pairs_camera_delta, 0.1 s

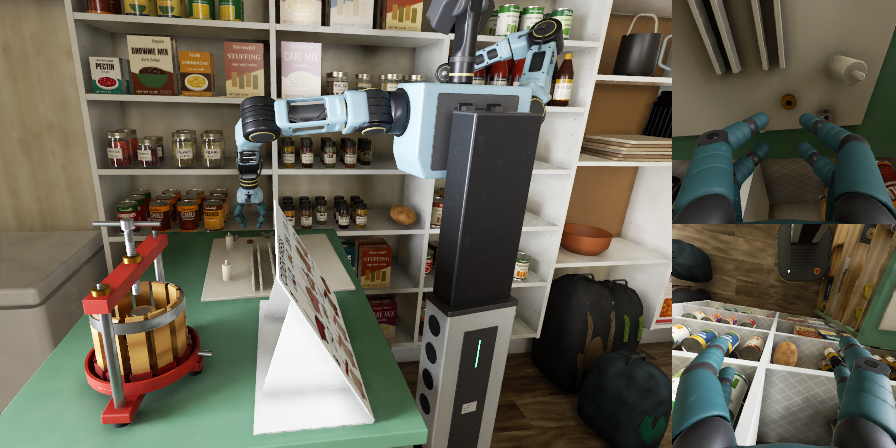R 370 -302 1433, -3 95 31, -95 7 -32, 112, tips 19 -66 131, 19 66 131, -19 66 131, -19 -66 131. L -287 -7 1363, -5 87 49, -99 1 -12, 31, tips 18 23 131, 19 -24 132, -19 -23 131, -19 23 132. Base. Camera 507, 3 -95 -31

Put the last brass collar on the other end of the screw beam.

R: position x=+0 y=+0 z=+0 | L: position x=+2 y=+12 z=+8 rotation rx=-4.9 ry=+17.3 rz=+6.0 grip=-1 thumb thumb_x=+0 thumb_y=+0 thumb_z=+0 index index_x=+0 index_y=+0 index_z=+0 middle middle_x=+0 middle_y=+0 middle_z=+0 ring ring_x=+0 ring_y=+0 ring_z=+0 | base forward=+0 left=+0 turn_left=+0.0
